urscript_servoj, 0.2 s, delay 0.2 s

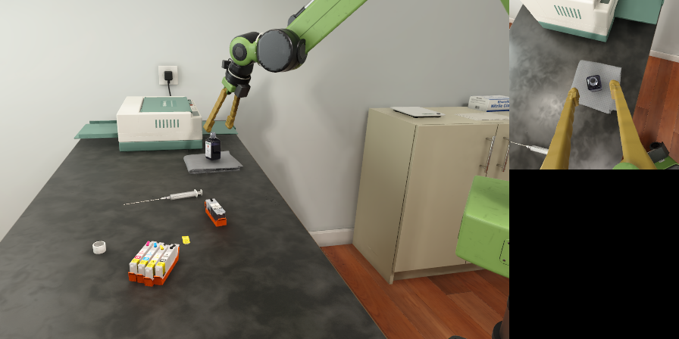R joints 89 36 131 -9 62 19, 23 -863 133, -14 -48 -87, -96 28 0, 63. Torso joints 172. Camera 923 -178 383, -80 -50 -33, -53 85 3
servoj([1.5554, 0.6235, 2.2814, -0.1510, 1.0737, 0.3362])
rq_move(87)
set_torso([0.172])

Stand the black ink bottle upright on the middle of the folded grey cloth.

servoj([1.5478, 0.5498, 2.2423, -0.1555, 1.0737, 0.3451])
